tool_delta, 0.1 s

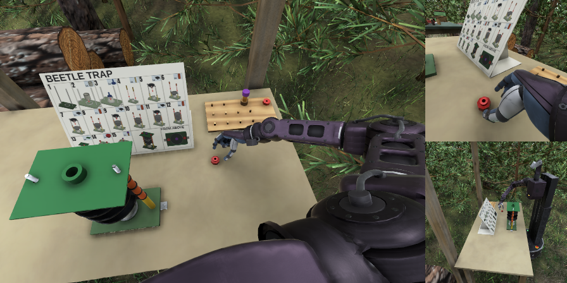R 26 592 341, -47 80 -39, -65 -1 76, 30, tips 13 10 104, 12 68 106, 5 37 63, -8 34 56, -18 33 51. Base. Camera 631, 0 84 55, 100 0 0

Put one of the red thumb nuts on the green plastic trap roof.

R500500502500500500499t500503500i500498500m500500500r500500500l500500500 B500500500
